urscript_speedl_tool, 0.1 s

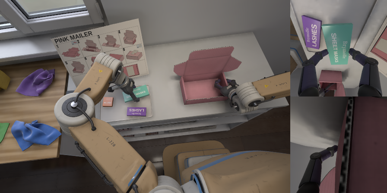R 345 776 414, -4 60 80, -99 10 -12, 3, tips 0 -8 145, 0 11 144. L -109 733 341, 24 97 8, -29 0 96, 53, tips 0 35 146, 0 -35 147. Base. Camera 1559, -8 91 40, 100 8 0

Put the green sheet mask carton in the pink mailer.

speedl(in_tool([0.000, 0.000, 0.000, 0.00, 0.00, 0.00]), a=5) # right
rq_move(255) # right
set_thumb([0.000, 0.000, 0.000]) # right
set_index([0.000, 0.000, 0.000]) # right
speedl(in_tool([-0.203, -0.074, -0.021, 0.07, 0.00, 0.24]), a=5) # left
rq_move(178) # left
set_thumb([0.000, 0.000, 0.000]) # left
set_index([0.000, 0.000, 0.000]) # left
set_base([0.000, 0.000, 0.00])
